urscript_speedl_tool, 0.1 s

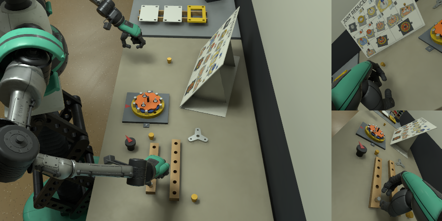R -46 986 647, 1 100 2, 41 -2 91, 17, tips 15 31 124, 24 63 125, 7 63 125, -10 40 66, -21 39 59. L -144 951 1315, 1 100 0, -100 1 4, 11, tips 17 -28 106, 17 -66 108, 6 -44 74, -10 -40 66, -21 -39 59. Base. Camera 1051, 0 72 70, 100 0 0

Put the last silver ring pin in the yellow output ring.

speedl(in_tool([0.000, 0.000, 0.000, 0.00, 0.00, 0.00]), a=5) # right
rq_move(209) # right
set_thumb([0.000, 0.000, 0.000]) # right
set_index([0.000, 0.000, 0.000]) # right
set_middle([0.000, 0.000, 0.000]) # right
set_ring([0.000, 0.000, 0.000]) # right
set_little([0.000, 0.000, 0.000]) # right
speedl(in_tool([0.000, 0.000, 0.000, 0.00, 0.00, 0.00]), a=5) # left
rq_move(226) # left
set_thumb([0.000, 0.000, 0.000]) # left
set_index([0.000, 0.000, 0.000]) # left
set_middle([0.000, 0.000, 0.000]) # left
set_ring([0.000, 0.000, 0.000]) # left
set_little([0.000, 0.000, 0.000]) # left
set_base([0.000, 0.000, 0.00])
